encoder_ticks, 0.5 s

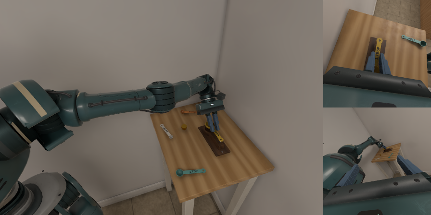R joints 22 28 8 139 -68 81 -1, 288 -95 365, -1 99 -12, 94 -3 -33, 110. L joints 79 53 121 42 107 97 -132, 329 691 71, 52 -37 -76, -57 -82 1, 13. Torso joints 497. Base. Camera 505 186 631, -53 55 -64, 77 64 -8
2293,2362,2137,3630,1276,2968,2037,110,2950,2645,3430,2527,3266,3153,544,13,497,0,0,2048

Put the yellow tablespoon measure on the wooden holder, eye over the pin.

2293,2362,2137,3630,1276,2968,2037,110,2916,2652,3461,2504,3273,3139,547,7,497,0,0,2048
